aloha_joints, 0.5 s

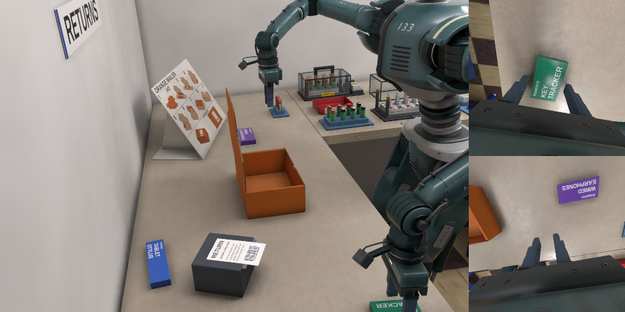R joints 114 56 -123 110 97 -73 47, 433 -271 177, 2 0 -100, 4 -100 0, 26. L joints 84 87 -115 84 94 -59 -11, 340 577 31, 1 0 -100, -11 -99 0, 71. Torso joints 448. Base. Camera 674 1203 681, -6 -90 -43, -99 11 -8
[1.474, 1.523, -2.012, 1.460, 1.637, -1.027, -0.187, 0.65, 1.986, 0.979, -2.152, 1.924, 1.700, -1.267, 0.826, 0.24, 0.448, 0.000, 0.000, 0.000]

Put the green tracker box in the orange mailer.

[1.441, 1.500, -2.026, 1.435, 1.657, -0.978, -0.196, 0.46, 1.986, 0.978, -2.151, 1.923, 1.701, -1.268, 0.826, 0.24, 0.448, 0.000, 0.000, 0.000]
